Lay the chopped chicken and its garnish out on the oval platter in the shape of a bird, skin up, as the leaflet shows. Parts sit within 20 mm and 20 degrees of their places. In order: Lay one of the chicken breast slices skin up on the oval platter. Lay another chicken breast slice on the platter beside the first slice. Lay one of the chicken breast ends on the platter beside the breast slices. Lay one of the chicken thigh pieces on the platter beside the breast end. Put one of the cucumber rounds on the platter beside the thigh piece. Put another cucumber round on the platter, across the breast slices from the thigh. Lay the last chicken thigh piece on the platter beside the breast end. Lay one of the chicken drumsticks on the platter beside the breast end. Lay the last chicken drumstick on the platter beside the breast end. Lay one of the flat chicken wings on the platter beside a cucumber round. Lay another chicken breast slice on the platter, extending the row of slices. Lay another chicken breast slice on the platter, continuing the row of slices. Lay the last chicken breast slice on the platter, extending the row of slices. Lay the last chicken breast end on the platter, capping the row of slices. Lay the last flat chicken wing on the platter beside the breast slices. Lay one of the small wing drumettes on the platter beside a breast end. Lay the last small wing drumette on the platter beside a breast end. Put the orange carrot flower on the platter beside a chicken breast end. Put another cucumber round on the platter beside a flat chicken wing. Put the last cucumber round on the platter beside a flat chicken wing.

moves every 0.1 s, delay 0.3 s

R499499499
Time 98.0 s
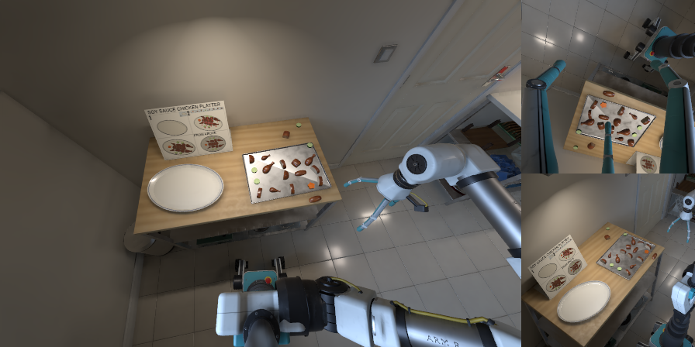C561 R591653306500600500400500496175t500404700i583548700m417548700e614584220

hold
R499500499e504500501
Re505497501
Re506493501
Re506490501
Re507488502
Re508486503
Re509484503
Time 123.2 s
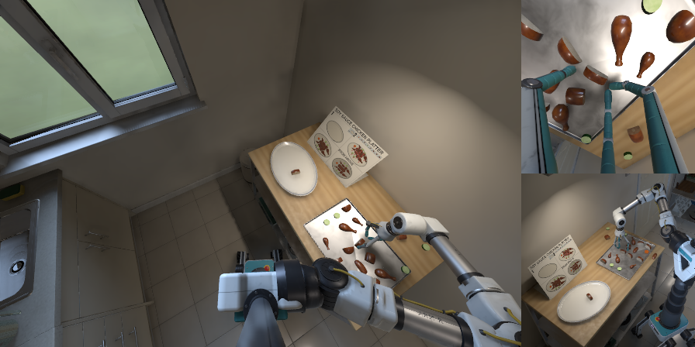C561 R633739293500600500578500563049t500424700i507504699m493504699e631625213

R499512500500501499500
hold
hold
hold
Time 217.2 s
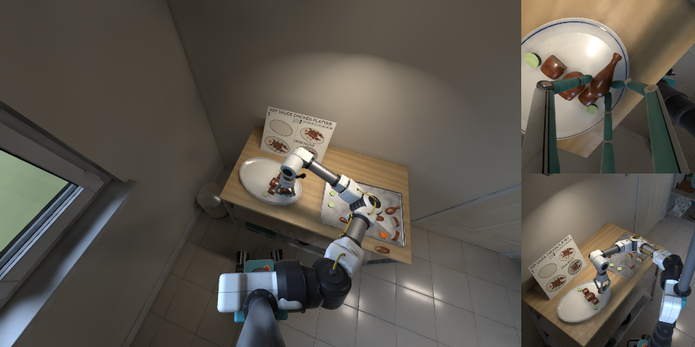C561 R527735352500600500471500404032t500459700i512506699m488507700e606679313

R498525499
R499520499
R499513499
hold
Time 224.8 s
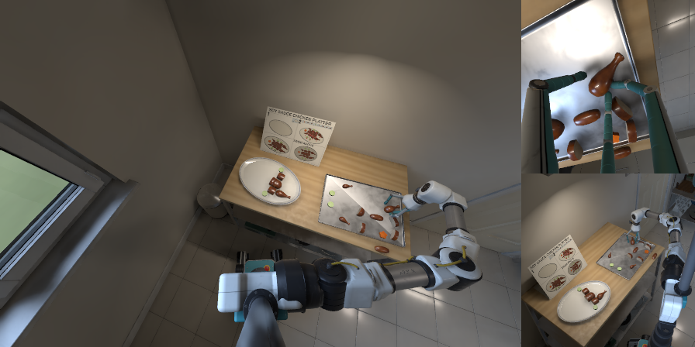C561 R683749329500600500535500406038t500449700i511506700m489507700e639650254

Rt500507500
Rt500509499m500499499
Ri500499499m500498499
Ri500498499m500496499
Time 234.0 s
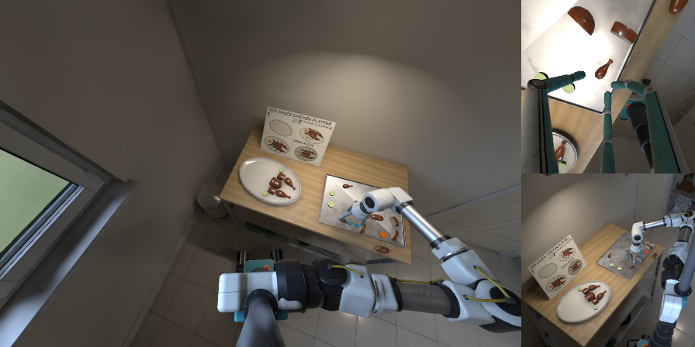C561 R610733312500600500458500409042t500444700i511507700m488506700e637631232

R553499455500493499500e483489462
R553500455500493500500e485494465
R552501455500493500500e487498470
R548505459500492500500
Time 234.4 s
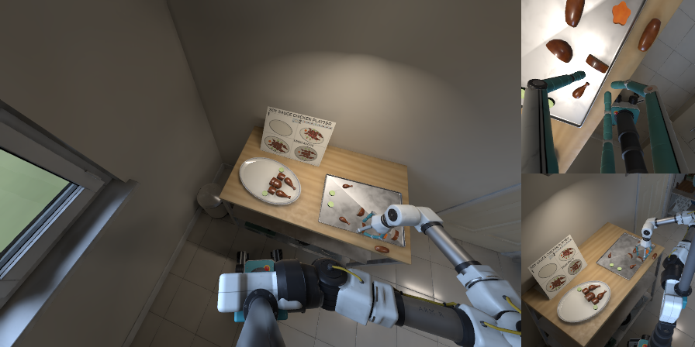C561 R629733297500600500466500406042t500444700i511507700m488506700e631621217

R540509465500493500500
R528513476500495499500
R516514486500497499500
R506510494
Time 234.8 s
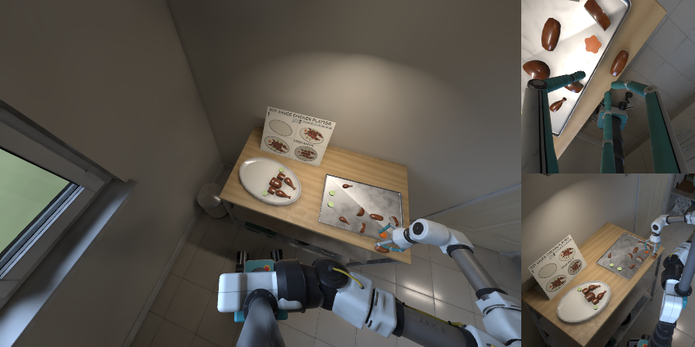C561 R646734283499600500474500404042t500444700i511507700m488506700e626619206

hold
hold
hold
R499499500
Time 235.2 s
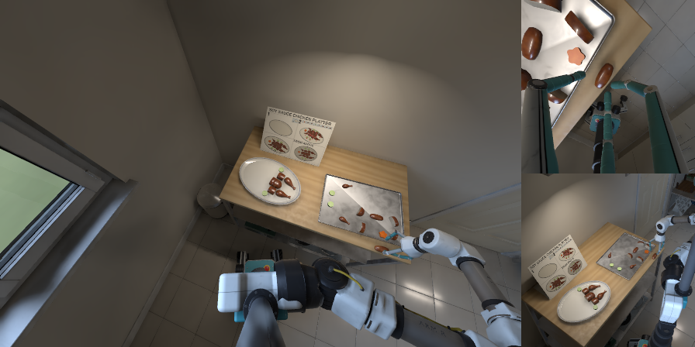C561 R654738277500600500478500402042t500444700i511507700m488506700e625621204

hold
R499499501
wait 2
R499499501t500509500i504502500m497502500
hold
Rt500509500i504502500m497502500
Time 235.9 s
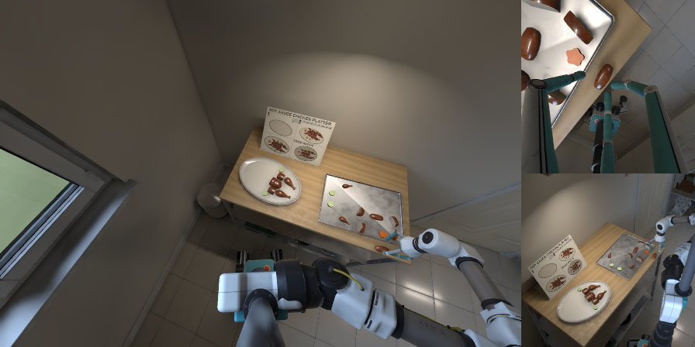C561 R654739277500600500478500402042t500444700i511507700m488506700e625621204

Rt500507500i503502500m497502500
Rt500505500m497502500
hold
hold
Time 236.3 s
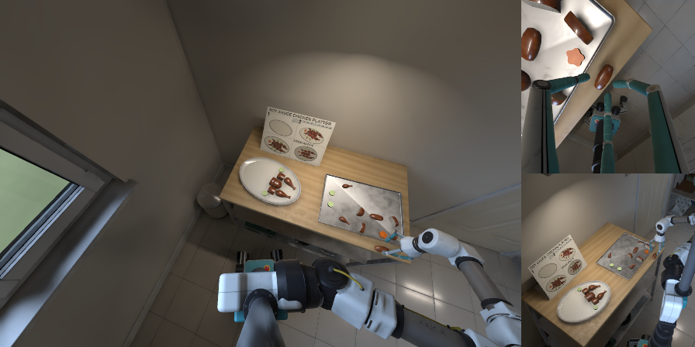C561 R654739277500600500478500402041t500454700i515509700m485508700e625621204

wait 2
R499507500
R499515500
R499523500
R499525501
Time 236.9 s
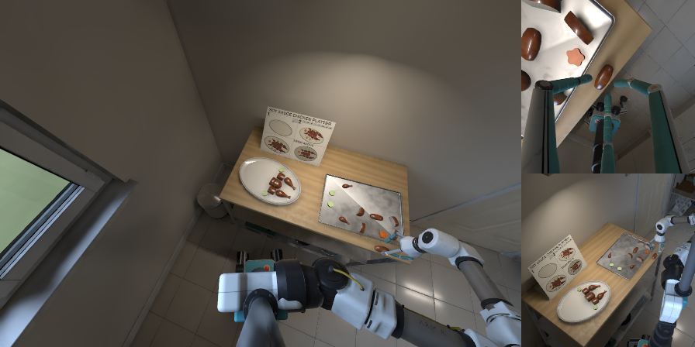C561 R654739277500600500478500402042t500458700i517510700m483510700e625621204

R498522501e508513509
R498517501e507513508
R499510500
hold
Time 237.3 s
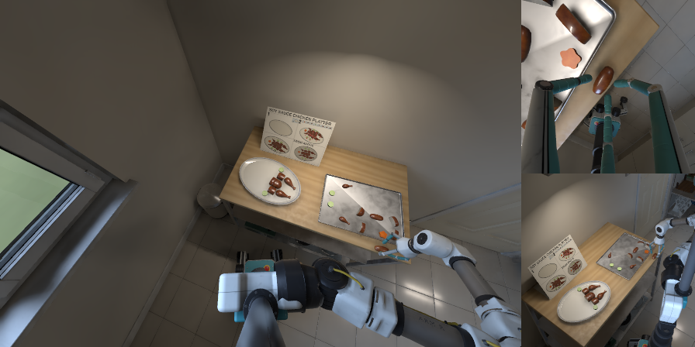C561 R654747277500600500478500402042t500458700i517510700m483510700e627623206

hold
hold
R498499500t500507500
Rt500505501
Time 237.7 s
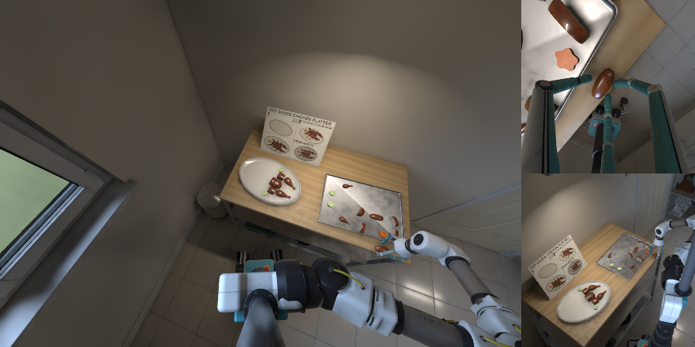C561 R654750277500600500478500402042t500458700i517510700m483510700e628625208

Rt500505501
Rt500506500
Rt500507500
Rt500507500
Rt500506500
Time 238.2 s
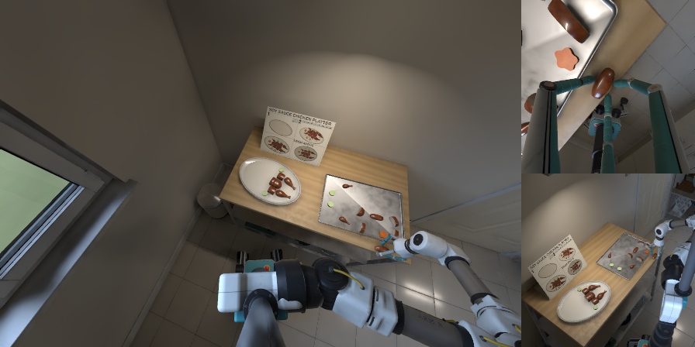C561 R654750277500600500478500402038t500463701i517510700m483510700e628625208

Rt500507499
Rt500509498m501499499
Ri501499499m502497498
Rt500508498i501497499m502496498
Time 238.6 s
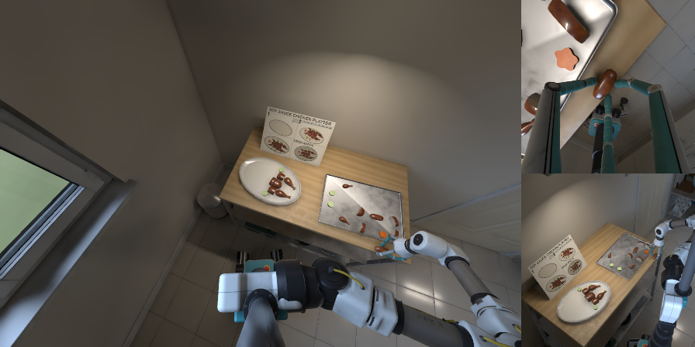C561 R654750277500600500478500402034t500470701i517510700m482510700e628625208

Ri501495499m502493499
Ri500494499m502492499
hold
R499496500
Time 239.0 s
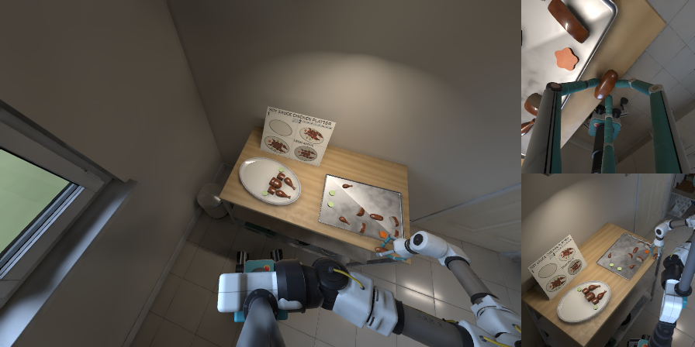C561 R654750277500600500478500402032t500474700i518512699m483512699e628625208

R499490500
R499482500
R499474500
R499475500
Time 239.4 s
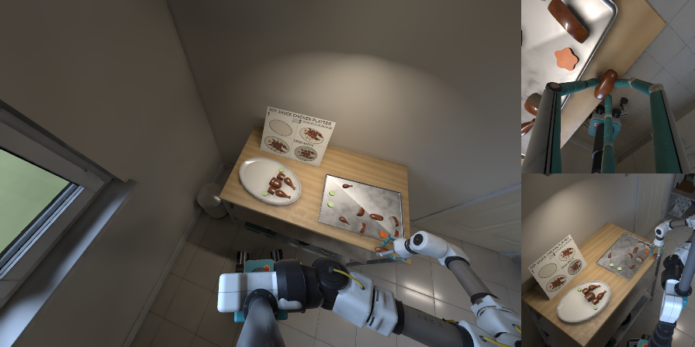C561 R654750277500600500478500402032t500474700i518510699m483511699e628625208

R498483500
hold
hold
hold
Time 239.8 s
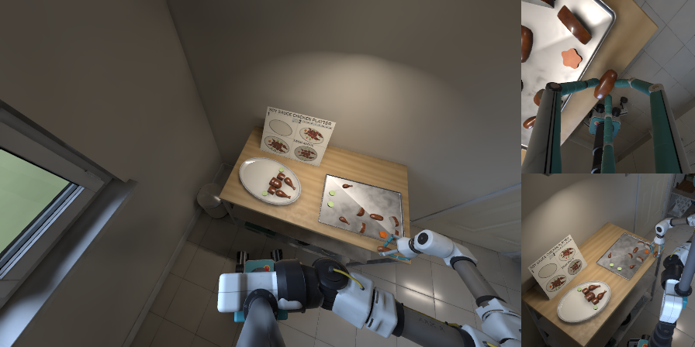C561 R654744277500600500478500402032t500474700i518510699m483511699e626622206

R497487503
R492477506500501500500
R479472516500502500500e499496501
R466476526499503500500
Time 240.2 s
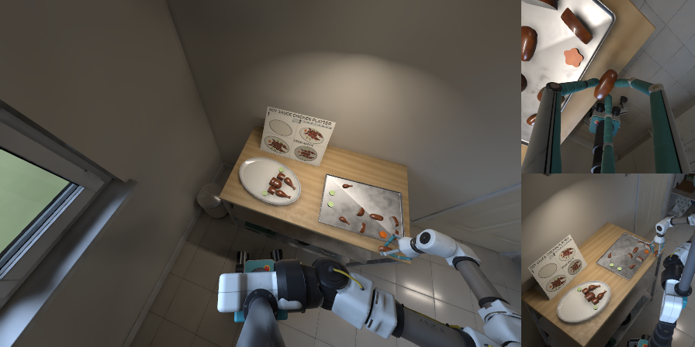C561 R654742277500600500478500402032t500474700i518510699m483511699e626621205

R454484536499503500500
R448491542500504500500
R445496544500504500500
R445498544500504500500e518514535
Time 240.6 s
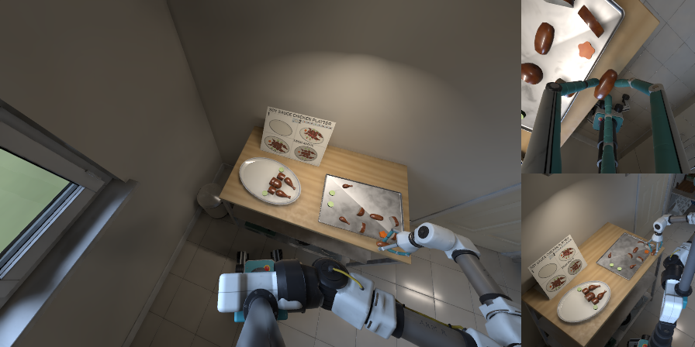C561 R647734283500600500476500403032t500474700i518510699m483511699e625619205

R445499544500504501500
R445499544500504501500
R444499543
R444498543501503500500
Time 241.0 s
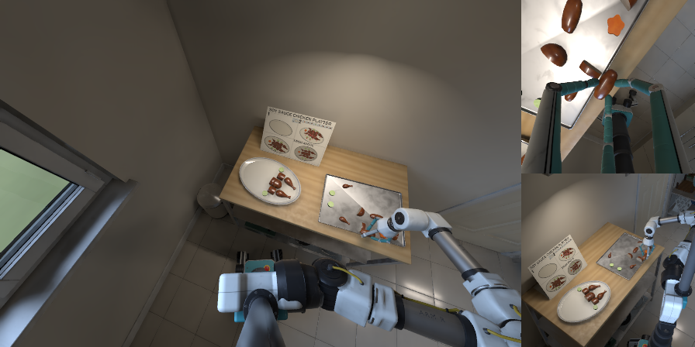C561 R629732297500600500472500404032t500474700i518510699m483511699e630620215

R443499542501504500500
R443499542500504500500
R442499540500504500500
R442499539500504500500
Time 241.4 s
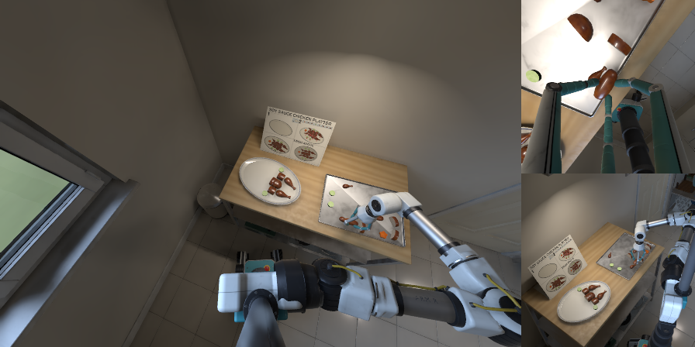C561 R611732311500600500468500405032t500474700i518510699m483511699e636628229

R441498538501504500500
R440498537501504500500
R439498536500504500500e486547566
R439498535500504500500e480544566
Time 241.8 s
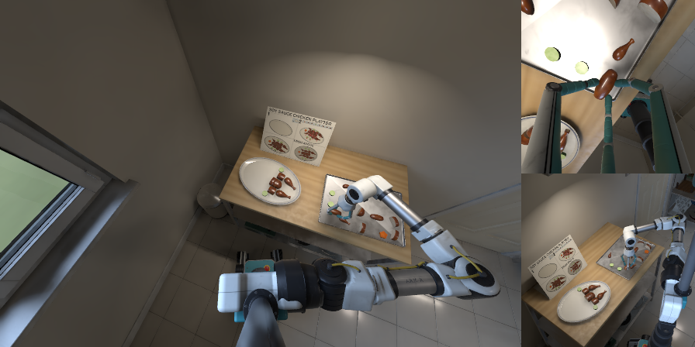C561 R592733325500600500464500407032t500474700i518510699m483511699e639643249

R438498533500504500500e474537566
R438499532e469535563
R437499530501503500500
R436499529501504500500
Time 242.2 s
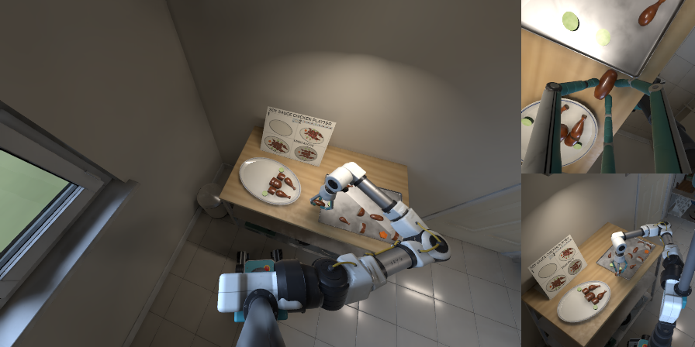C561 R572732337500600500459500409032t500474700i518510699m483511699e635661271

R436498528501504500500
R435498527501504500500
R435498526500504500500
R435499525500504500500e453502549
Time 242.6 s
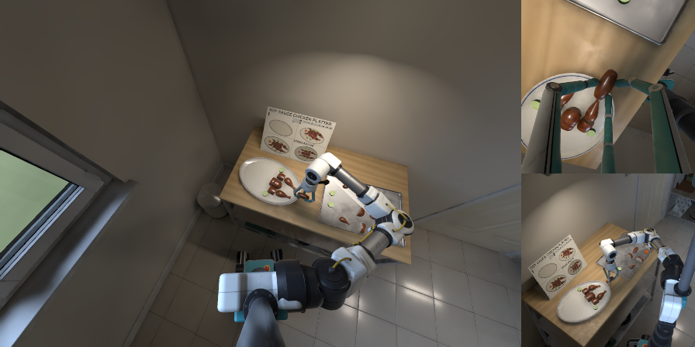C561 R552733348500600500456500410032t500474700i518510699m483511699e624672293

R434499525501504500500e451497546
R435498525501504500500e450496542
R434499524501503500500e447494539
R436501524501503500500e448490535
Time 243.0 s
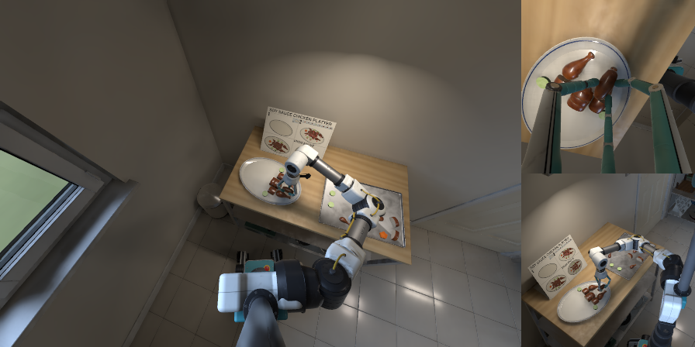C561 R531733356500600499451499413032t500474700i518510699m483511699e607678311

R441505522501504500500e451493529
R449509519501504500500
R463516513501503501500
R477521508501502501500
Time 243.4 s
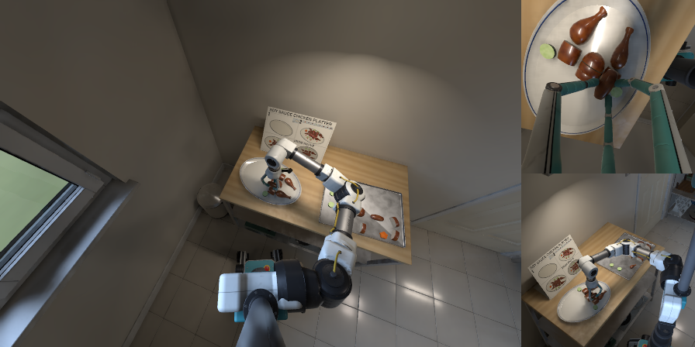C561 R509733365501600500448500415032t500474700i518510699m483511699e590675325

R489527503
R495528500
R498526499
R499521499
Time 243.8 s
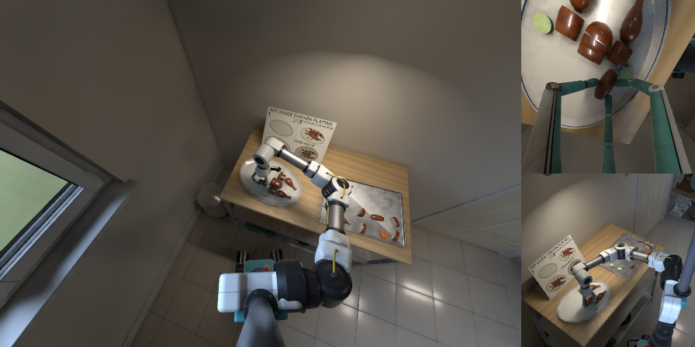C561 R498739370500600500445500417032t500474700i518510699m483511699e578676331

R500513499500500500500
hold
hold
hold
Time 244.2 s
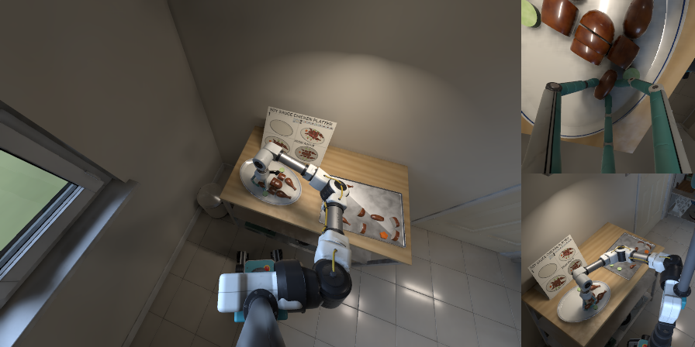C561 R497747370500600500445500417032t500474700i518510699m483511699e577680330

R499499499
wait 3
R499499498
hold
hold
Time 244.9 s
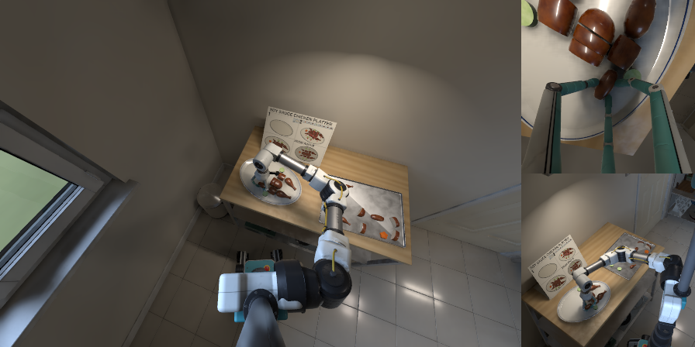C561 R497748370500600500445500417032t500474700i518510699m483511699e577681330

R499499498
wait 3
Rt500494500i499500501m500499500
Rt500493501i497500501m500498501
Rt500493501m500497501
Rt500493500i499500500m501498500
Ri501500500m501500500
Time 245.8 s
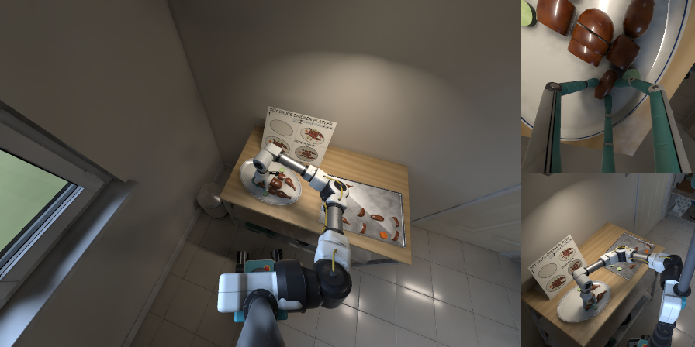C561 R497748369500600500445500417032t500472700i518510699m483511699e577681330

Rt500496500m500502500
Rt500495500m500502500
Ri501500500
Rt500497499
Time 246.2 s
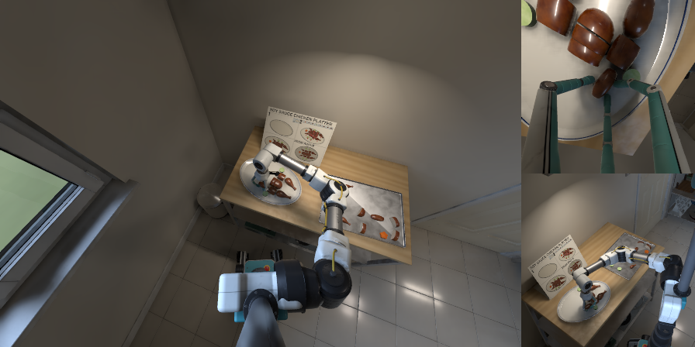C561 R497748369500600500445500417037t500463700i516510700m483508700e577681330

hold
hold
hold
R499487498
R500475497
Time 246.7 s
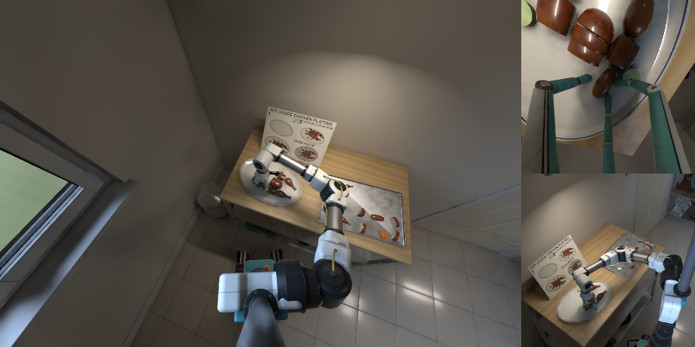C561 R497748369500600500445500417042t500457700i517510700m483510700e577681330

R507463492
R517459485500499500500
R534466478500498500500
R547477472
R556489468499498499500
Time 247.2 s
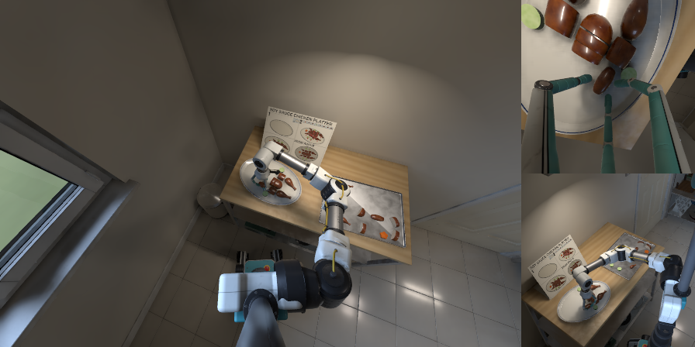C561 R498742369500600500445500417042t500457699i517510700m483510700e578678330

R559495467499498499500
R560497467499498499500
R560498467499498500500
R560499467499497500500
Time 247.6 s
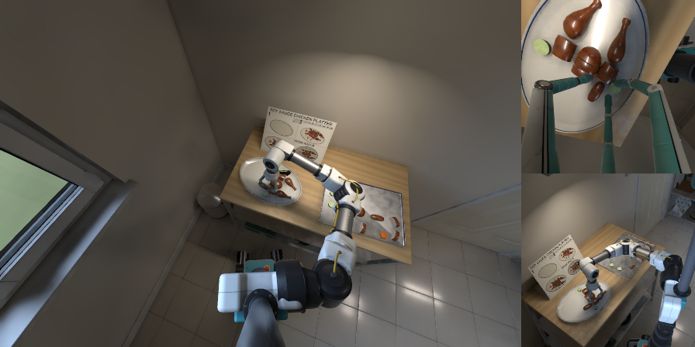C561 R512733361500600501446500416042t500457699i517510700m483510700e592675324

R560499468
R559499467500498499500
R560499467500498499500
R559498467
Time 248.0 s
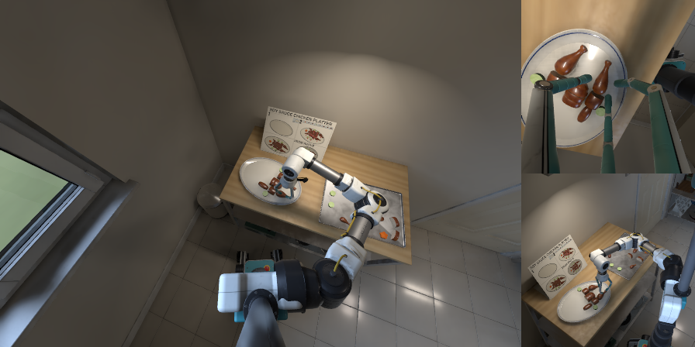C561 R529733352500600500448500415042t500457699i517510700m483510700e611673310

R560498467499498500500
R560499468499497500500
R560499468
R560499468500498499500
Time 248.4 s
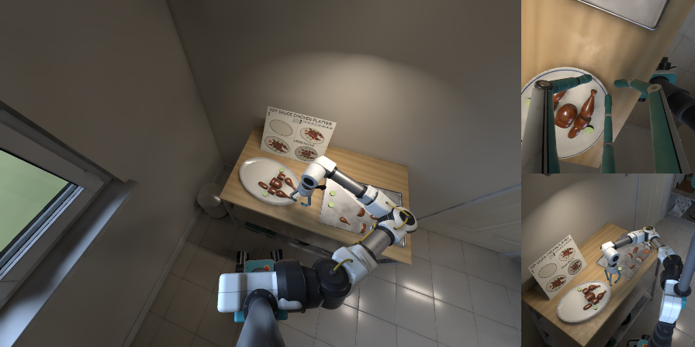C561 R552733340500600501451500413042t500457699i517510700m483510700e626667291

R559498467500498499500
R559498467500498499500
R559498467500498500500
R560498468500498500500e501460432
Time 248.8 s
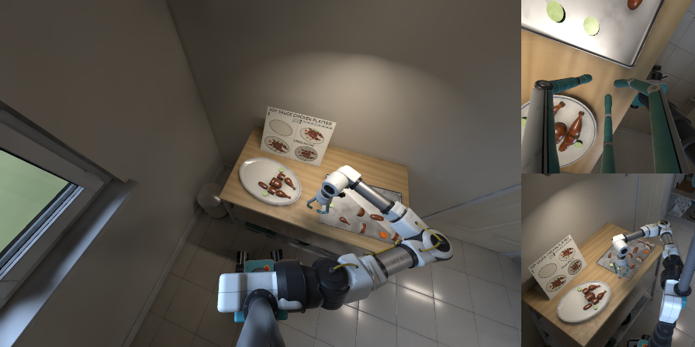C561 R572733330500600500453500412042t500457699i517510700m483510700e637657269

R560498468500498500500
R560498468500498500500
R560499467500498500500
R560499467500497499500
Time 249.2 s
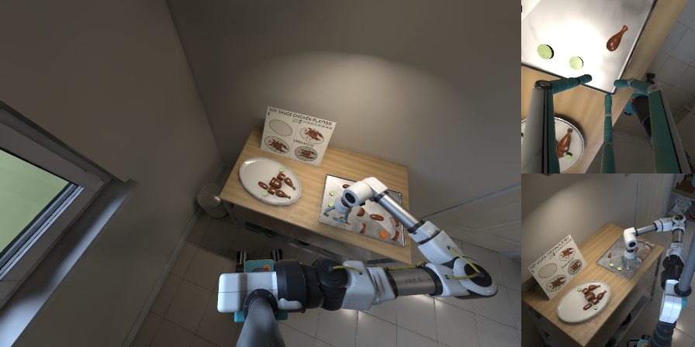C561 R593733319500600500455500411042t500457699i517510700m483510700e640643246

R559501468
R554505471500498499500e489485467
R546509475500498500500
R532513482
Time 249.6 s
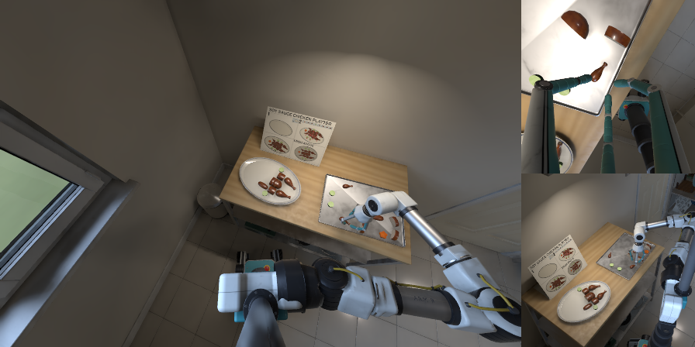C561 R613733309500600500458500409042t500457699i517510700m483510700e636632228

R518514489
R507510495
hold
hold
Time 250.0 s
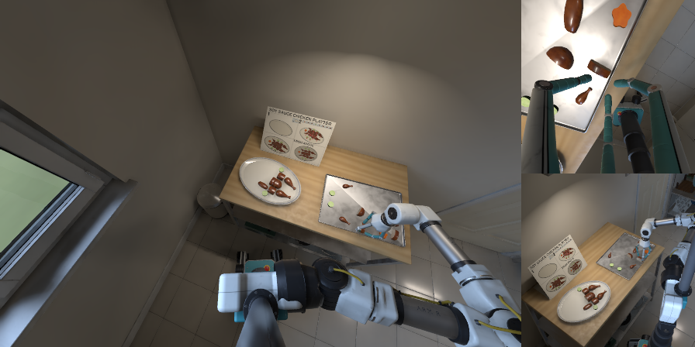C561 R629736301499600500460500408042t500457699i517510700m483510700e633628218

hold
hold
hold
hold
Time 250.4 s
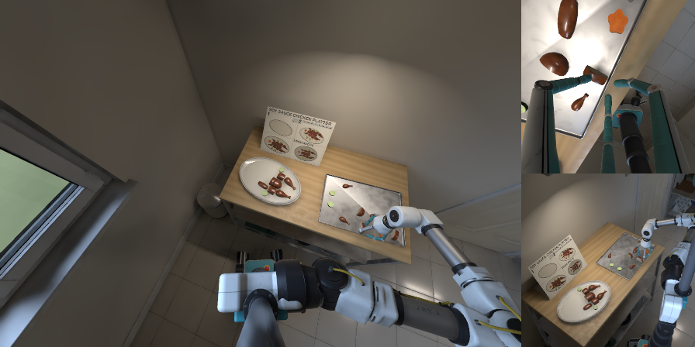C561 R632739299500600500460500408042t500457699i517510700m483510700e633628218

R498498501
hold
hold
R499499500
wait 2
Rt500491501i497498501m503498501
hold
Rt500491500i496498500m504498500
Rt500491500i495497499m505497499
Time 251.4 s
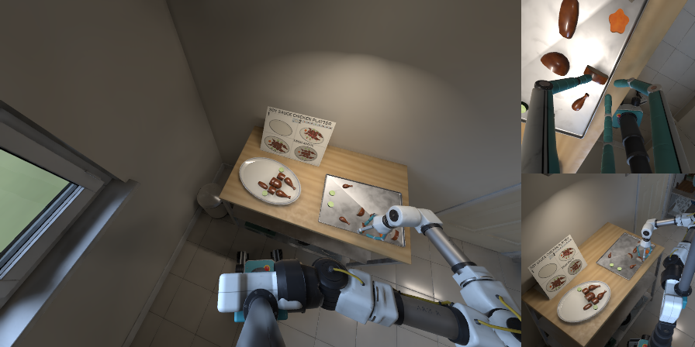C561 R631739300500600500460500408042t500457699i517510700m483510700e633628219

Rt500491500i495497499m505497499
Rt500491499i495497499m505497499
Rt500491499
Rt500491499
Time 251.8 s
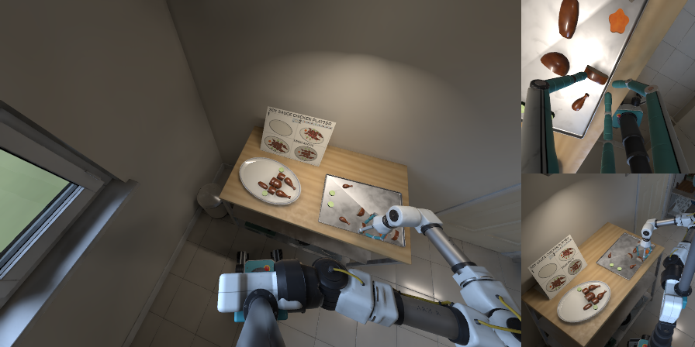C561 R631739300500600500460500408043t500446700i513507700m487508700e633628219

Rt500493500
Rt500495500
Rt500496500
Rt500496500
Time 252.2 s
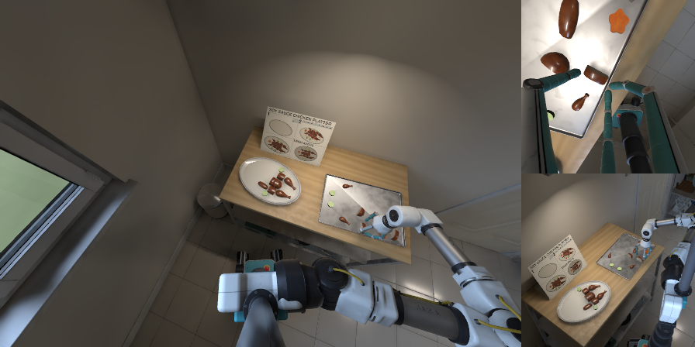C561 R631739300500600500460500408044t500433699i508505699m492505699e633628219

Rt500496500
Rt500497500
R499504500
R499513499
R499520499
